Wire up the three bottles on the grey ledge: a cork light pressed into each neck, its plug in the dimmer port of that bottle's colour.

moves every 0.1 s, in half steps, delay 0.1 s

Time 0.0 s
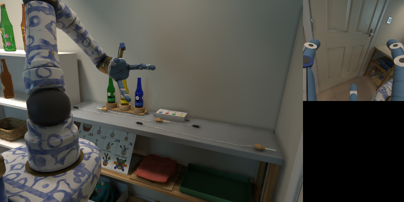C517 R486531417556507418420531448142t500418647i571541647m429541647e414474419

hold
B503500500
B512500500
B523500500
B532500500
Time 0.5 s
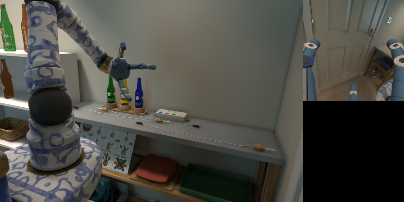C517 R487531419556507418420531448142t500418647i571541647m429541647e414474420

B535500500
B534500500
B530500500
B521500500
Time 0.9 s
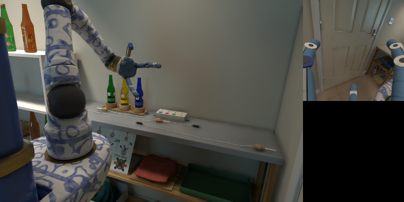C517 R493531433556507418420531448142t500418647i571541647m429541647e420474433

B510500500
hold
hold
hold
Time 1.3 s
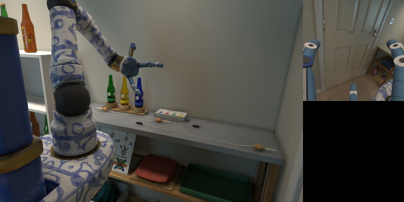C517 R494531437556507418420531448142t500418647i571541647m429541647e422474438

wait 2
Rt500504500i495497500m505497500
Rt500510502i489494502m511494502
Rt500532507i470483506m530483506
Rt500544505i470483504m530483504
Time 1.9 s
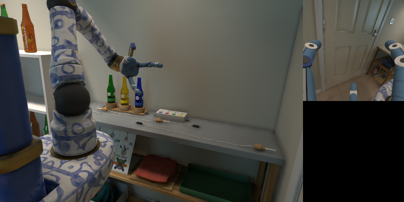C517 R494531437556507418420531448137t500422647i566538647m434538647e422474438

Rt500546500i471483501m529483501
Rt500549489i481489497m519489497
Rt500547479i487492496m513492496
Rt500542469i492495496m508495496
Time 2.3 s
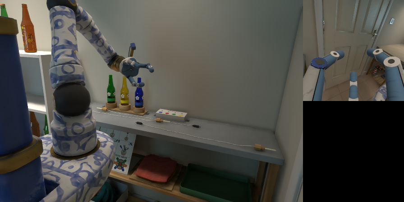C517 R494531437556507418420531448051t500476650i533519651m467519651e422474438

Rt500534463
Rt500522472
hold
Rt500503492
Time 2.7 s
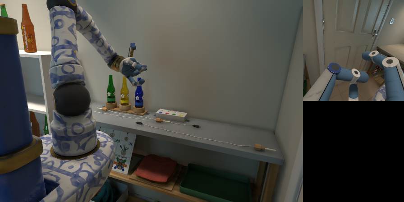C517 R494531437556507418420531448039t500525611i525514647m475514647e422474438

hold
R498508501507500496500t500500497
R497518504514502493500t500500497
R495534507529504487500t500500498
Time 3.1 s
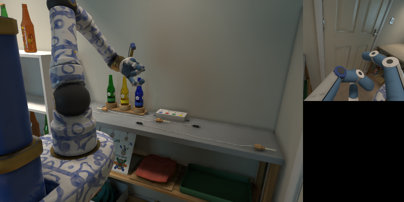C517 R494532437556508418421533449041t500528603i525514647m475514647e422474438

R492548511542506480500t500500499
R487560514554510474500
R483568518561516470500t500500501
R477570521563522469500e485508506
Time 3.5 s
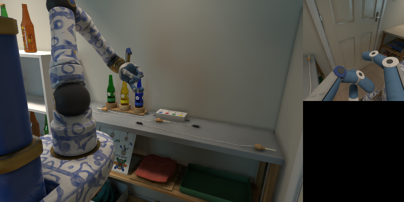C517 R492542439555523420425556465041t500528601i525514647m475514647e421475439

R473568526562526472500t500500501e482506505
R470564529562530472500
R469562530560534473500
R465558532558538474500
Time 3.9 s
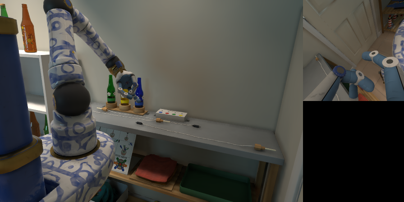C517 R487557444548546426438578509041t500528602i525514647m475514647e417477441

R463552533556540477500
R462548536554544478500
R459546538552548479500e483506498
R458542540551552480500
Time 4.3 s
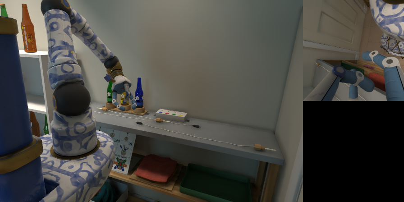C517 R479569452539567436463575555041t500528602i525514647m475514647e415477441

R456538541548554484500
R457534543546556485500
R456532546543558486500
R455528547540560490500
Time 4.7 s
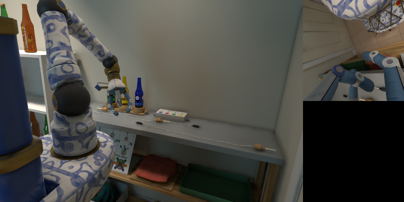C517 R469578461527582450501552585041t500528602i525514647m475514647e411479441

R454524549538562491500e483506498
R454518549536564492500e480506497
R456516550536566495500e483504498
R459512551533566498500
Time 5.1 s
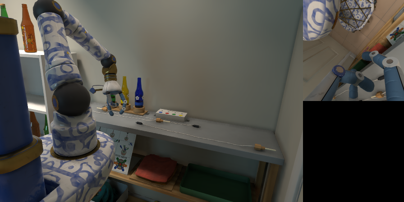C517 R459584472514592465543526586041t500528602i525514647m475514647e407481441

R457510552530568500500
R457506552526568502500
R458502554525570505500
R460500553524570507500e486506496
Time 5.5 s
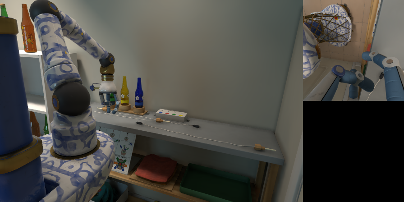C517 R450586484502598481580509559041t500528602i525514647m475514647e405482441

R462498552523568508500e485508497
R464494555521570509500e486506499
R465492554518570513500e488506499
R468490555517570516500e489506501
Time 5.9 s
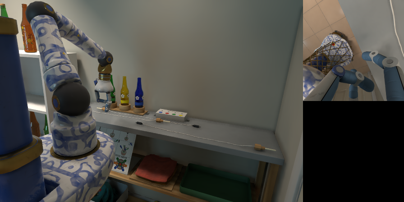C517 R441586496492600499599508513041t500528602i525514647m475514647e401483441

R470490554515570519500e491506500
R471490556513568520500e491508505
R473488560511570521500e491510505
R476488562510570524500e491510509
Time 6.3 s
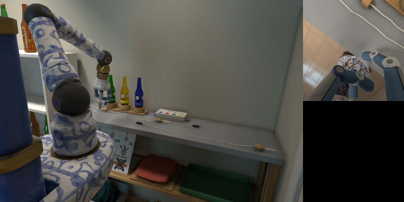C517 R435584508484597516591521464041t500528602i525514647m475514647e399485442

R481492562511566526500e493514513
R485500562508558523500
R491508559506548520500
R497514545505530513500
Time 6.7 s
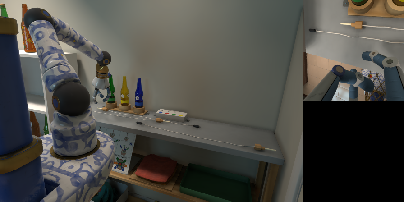C517 R430582522479593531560537429041t500528602i525514647m475514647e397489445

R502516526504514507500
R504510512
R502504504500500500500
hold
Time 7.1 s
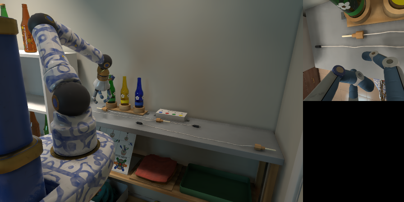C517 R430585529478591536546543422041t500528602i525514647m475514647e398492449

hold
R503506505505502502500
R506512515509506504500
R510522527517512507500
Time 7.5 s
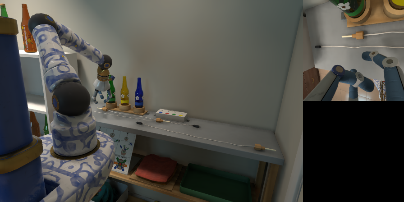C517 R430586529478590537546543423041t500528602i525514647m475514647e398492449

R512532536524516510500e510516527
R518540543529518512500e512526535
R519542544530518514500e510534540
R518538538527518513500e506538537
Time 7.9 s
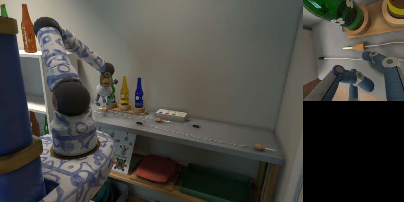C517 R433593538476580555533560427041t500528602i525514647m475514647e400497457

R515534528521514509500
R508532516514508504500
R503526505
R495516491503502501500
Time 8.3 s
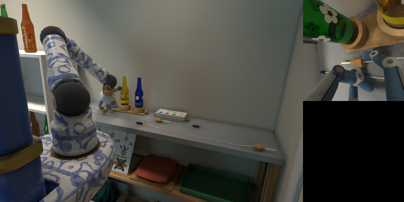C517 R435599544477571566524570433041t500528602i525514647m475514647e401503461

R491506480
R489502472
R489500470
R489500470
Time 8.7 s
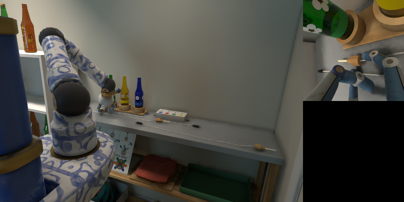C517 R434601540477571567523571433041t500528602i525514647m475514647e399503461

R488498473e484492483
R491486480500498500500e492488484
R497476490499494498500e504480486
R504478498496484497500e518484500
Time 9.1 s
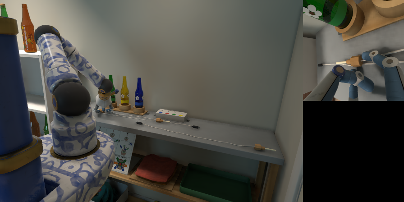C517 R431600535477570567523571434041t500528602i525514647m475514647e397501457

R507486505495474498500e528496515
R509492504495468498500e533504523
R511494503494464497500e535508527
R510496502494462497500e533512528
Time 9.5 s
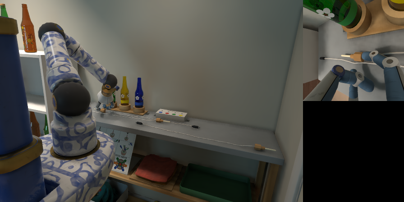C517 R432597535468573560535569436041t500528602i525514647m475514647e402499459

R509496504495462496500e531516529
R509496504495464496500e527516526
R508496502495466498500e527516524
R505498502495474498500
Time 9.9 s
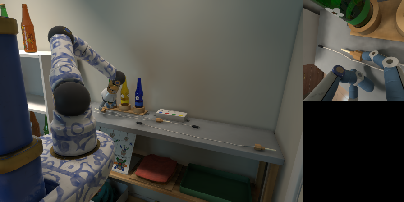C517 R434596535456576547554565446041t500528602i525514647m475514647e408502465

R505498502497482499500
hold
hold
hold
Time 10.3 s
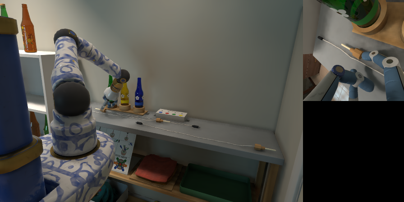C517 R435596535450578539561563452041t500528602i525514647m475514647e411504468

hold
hold
hold
R500498500
